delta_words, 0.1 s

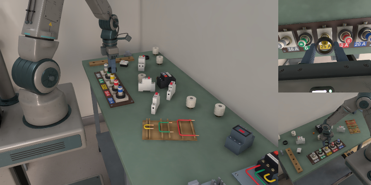R -134 475 1012, 0 100 1, 36 1 -93, 44. Base. Camera 1378, 0 52 85, 100 0 0

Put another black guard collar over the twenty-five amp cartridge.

R left 1 down 8 near 2 tipaway 0 close 10
